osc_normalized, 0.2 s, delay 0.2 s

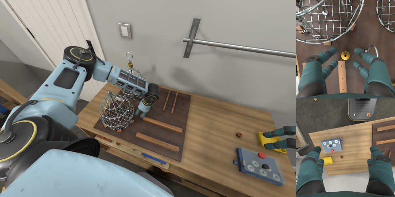R 387 -274 348, 0 0 -100, 0 100 0, 112, tips 19 -66 131, 19 66 131, -19 66 131, -19 -66 131. L 429 264 75, -3 30 -95, 99 10 0, 39, tips 19 28 131, 19 -28 131, -19 -27 131, -19 27 131. Base. Head 30 50. Camera 120 38 663, 55 32 -77, 50 -87 0

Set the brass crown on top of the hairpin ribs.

[0.000, 0.000, 0.000, 0.000, 0.000, 0.000, -1.00, 0.000, 0.000, 0.000, 0.000, 0.000, 0.000, 0.000, 0.000, 0.000, 0.000, 0.000, 0.000, -0.002, 0.031, -0.098, 0.043, 0.000, -0.008, 0.31, 0.000, 0.000, 0.000, 0.000, 0.000, 0.000, 0.000, 0.000, 0.000, 0.000, 0.000, 0.000, 0.000, 0.000, 0.000, 0.000, 0.000]
